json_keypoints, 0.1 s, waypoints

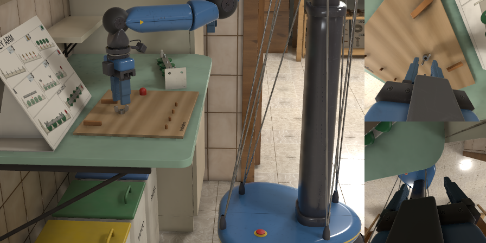R 272 -177 130, 0 0 -100, -4 -100 0, 94. L 507 440 55, 0 0 -100, 66 -75 0, 34. Base. Camera 176 1997 597, 9 -93 -36, -100 -9 -2
{"right": {"points": [272.0, -176.6, 250.5, 273.8, -119.6, 130.5, 269.4, -233.5, 130.4]}, "left": {"points": [506.9, 439.6, 175.3, 524.7, 419.4, 55.3, 488.9, 460.1, 55.4]}, "base": [0.0, 0.0, 0.000]}

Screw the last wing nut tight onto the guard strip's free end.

{"right": {"points": [272.6, -176.9, 249.9, 274.5, -119.8, 130.0, 270.0, -233.8, 129.9]}, "left": {"points": [509.5, 439.7, 143.6, 526.3, 418.8, 23.5, 492.3, 461.0, 23.6]}, "base": [-0.1, -0.2, 0.000]}
